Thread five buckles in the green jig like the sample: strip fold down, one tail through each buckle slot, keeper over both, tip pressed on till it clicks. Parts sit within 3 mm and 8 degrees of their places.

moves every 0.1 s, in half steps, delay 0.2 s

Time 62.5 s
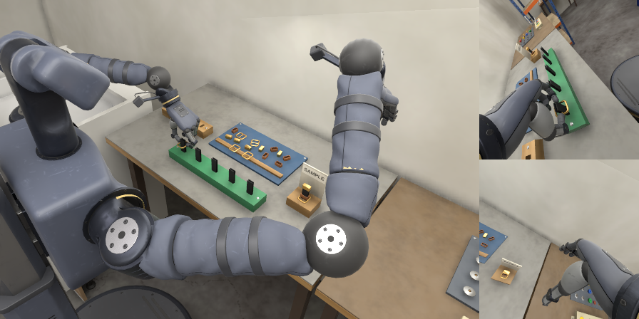C541 R570615416500600500574500568096t515488623i521606624m504606625r487607622l472604602e538607331 L462686482500600500421500562014t518474607i517433608m506455563r490458556l478459551e367633512

L499514502
L500508500
hold
hold
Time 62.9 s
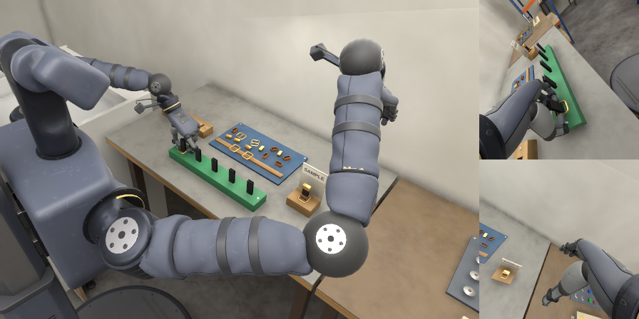C541 R570615416500600500574500568096t515488623i521606624m504606625r487607622l472604602e538607331 L462691482500600500421500562014t518474607i517433608m506455563r490458556l478459551e367635512

hold
Lt500498499i501504499
Lt499500500i500501500
Lt500502500i500498500
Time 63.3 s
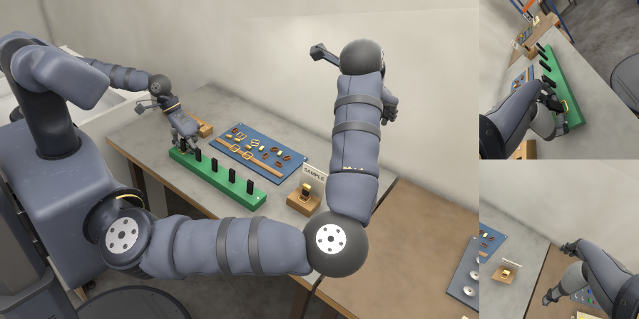C541 R570615416500600500574500568096t515488623i521606624m504606625r487607622l472604602e538607331 L462691482500600500421500562014t518474607i517433608m506455563r490458556l478459551e367635512

Lt500503500i500497500
Lt500504500i499495500m500500501r500500501
Lm500501505r500502503l501502503
Lt499501500m500500506r500502506l500502505
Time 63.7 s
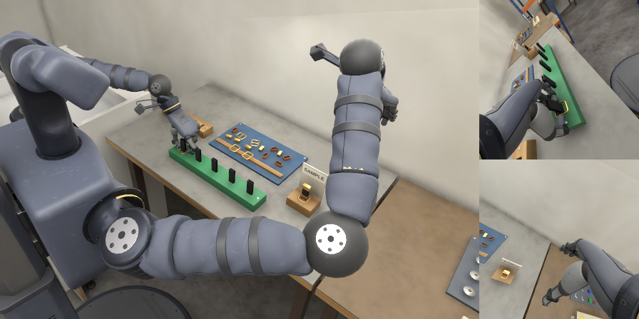C541 R570615416500600500574500568096t515488623i521606624m504606625r487607622l472604602e538607331 L462691482500600500421500562017t517476607i517432608m506455563r490458556l478459551e368635512

Lm500500506r500501504l500501504
L498492499m500500506r500500503l500500502
L498476499m500501505r500500502l500500502e497486500
L500452500r500500502e499478502
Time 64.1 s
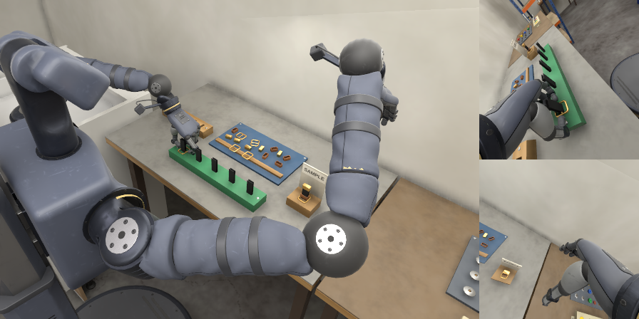C541 R570615416500600500574500568096t515488623i521606624m504606625r487607622l472604602e538607331 L462691482500600500421500562021t517478607i517428608m506456569r490460561l478461555e368635512

L500426500r500500502e498470499
L504416501r500500502l501500502
L512428502r500500502
L538452507500502500500r500500502
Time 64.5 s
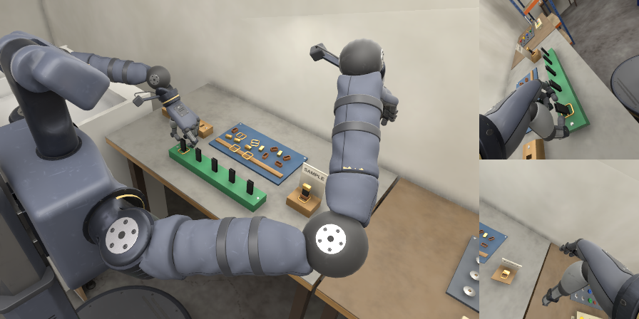C541 R570615416500600500574500568096t515488623i521606624m504606625r487607622l472604602e538607331 L462682482500600500421500562020t516478607i517428608m506457574r490460564l478461557e367631512

L573474515500504500500l500500501
L603488522
L618498523499504502500
L619510525500504500500e617500495
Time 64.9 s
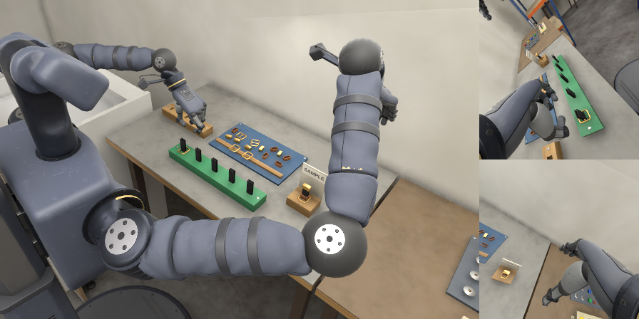C541 R570615416500600500574500568096t515488623i521606624m504606625r487607622l472604602e537607332 L470670484501600501422500563020t516478607i517428608m506457574r490460566l479461559e375627513

L614526525501504498500e617506486
L593546522e591518483
L564564513501502498500
L534562509
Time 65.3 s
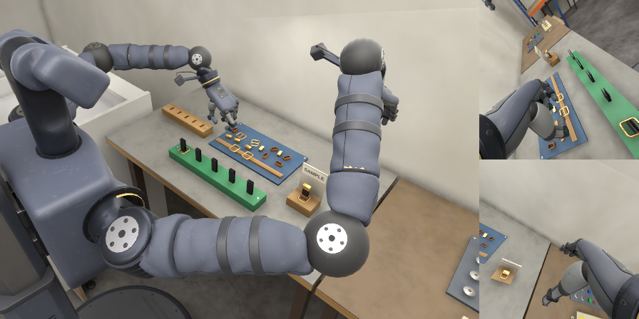C541 R571615416500600500574500568096t515488623i521606624m504606625r487607622l472604602e538606331 L495672489500600500424500565020t516478607i517428608m506457574r490460566l478461559e400627512

L512548504
L500528500
hold
hold
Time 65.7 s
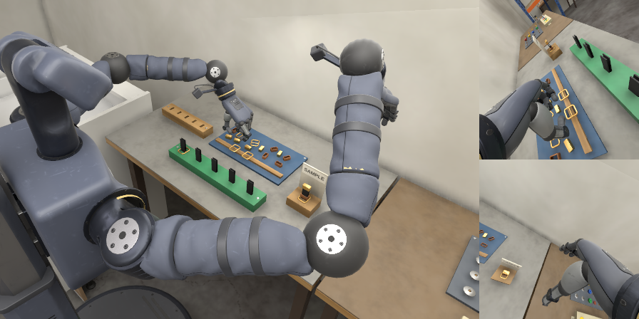C541 R571615416500600500574500568096t515488623i521606624m504606625r487607622l472604602e538607331 L504684491500600500425500566020t516478607i517428608m506457574r490460566l478461559e409634510

hold
hold
hold
hold
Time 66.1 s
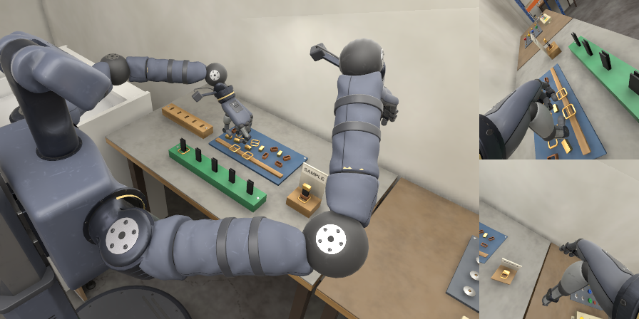C541 R571615416500600500574500568096t515488623i521606624m504606625r487607622l472604602e538607331 L504685491500600500425500566020t516478607i517428608m506457574r490460566l478461559e409634510

L500500500
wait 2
L500510500t500502500i500498500
L500520500
L500534500
L500542500
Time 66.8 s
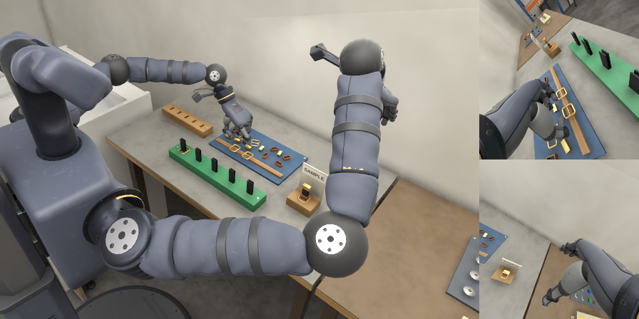C541 R570615416500600500574500568096t515488623i521606624m504606625r487607622l472604602e538607331 L504687491500600500425500566022t516479607i517427608m506457574r490460566l478461559e409635510

L500536500
L500522500e506502499
L500510500e503498500
L500502500500502500500
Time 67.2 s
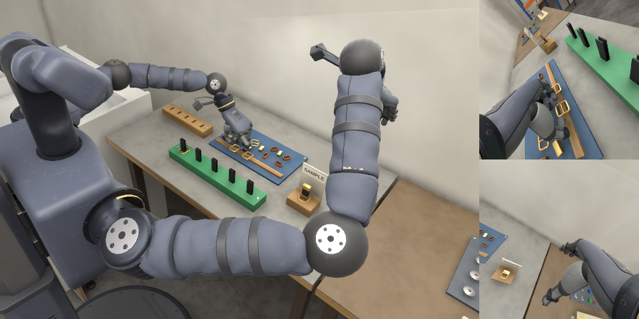C541 R571615416500600500574500568096t515488623i521606624m504606625r487607622l472604602e538607331 L504694491500600500425500566023t516480607i517426608m506457574r490460566l478461559e409639509

hold
hold
Lt501495500i501505500
hold
Li500506500
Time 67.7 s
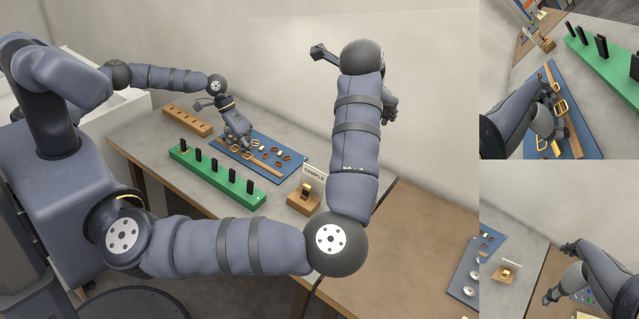C541 R570615416500600500574500568096t515488623i521606624m504606625r487607622l472604602e538607331 L504695491500600500425500567023t516480607i517426608m506457574r490460566l478461559e410639509

Lt500497500i500506500
Li501506500
Lt500500499i501503500
Li501502498r500500499
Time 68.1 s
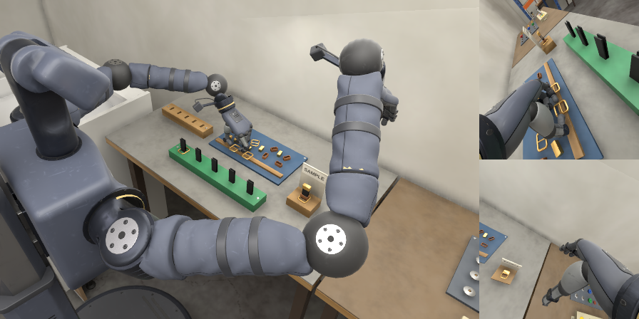C541 R570615416500600500574500568096t515488623i521606624m504606625r487607622l472604602e538607331 L504695491500600500425500567015t517475607i517433608m506457574r490460566l478461559e410639509

Lt500497498i500504497m500500497r500500497l501500498
L500498500t500496498
L500486500t500495498i500506498m500500497r500500497l501500497
L498468499i501507498m500500497r500500497
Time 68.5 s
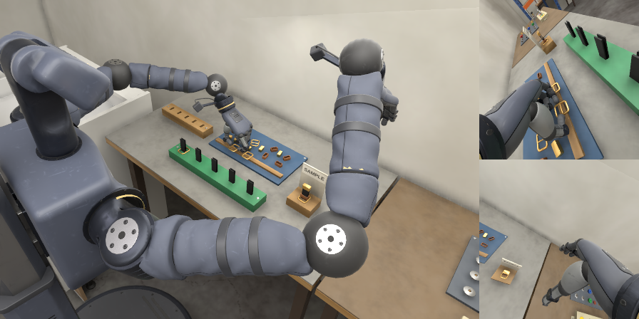C541 R571615416500600500574500568096t515488623i521606624m504606625r487607622l472604602e538607331 L504695491500600500425500567014t517475606i518435608m506457573r490460565l479461559e410639509

L491442492m500500497r500500497l501500498
L477422484m500500497r500500497l500500498
L452422467500498500500e454454512
L429436450m500500497r500500497l500500498e435456514
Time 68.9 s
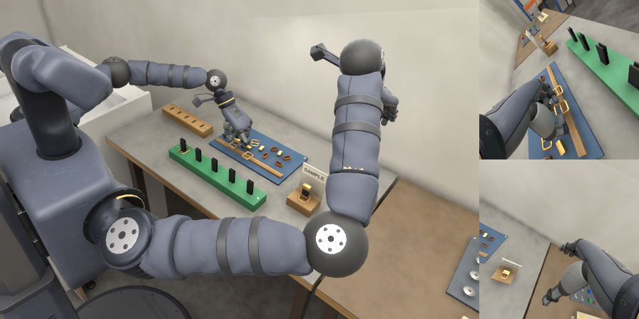C541 R571615416500600500574500568096t515488623i521606624m504606625r487607622l472604602e538607331 L503689490500600500425500567014t518474607i517434609m506457569r490460561l479461556e409636510

L414456441
L411474438m500500497r500499498l500499498
L422488444
L434500454
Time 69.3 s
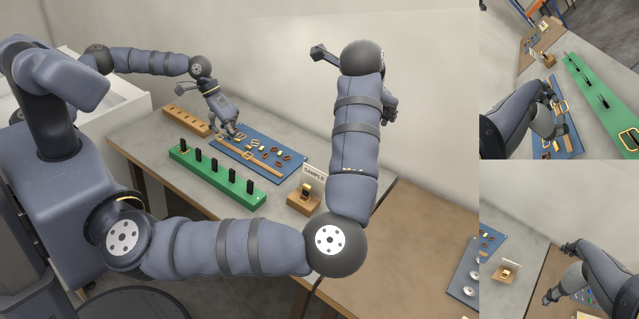C541 R570615416500600500574500568096t515488623i521606624m504606625r487607622l472604602e537608332 L490675481500600501425500566014t518474607i517434609m506457566r490460558l479461553e396628513

L457510470m500499499r499499499l500499499e469494500
L479514485499500502500e487498500
L494510495
L498506499m500499499r500499499l500499499
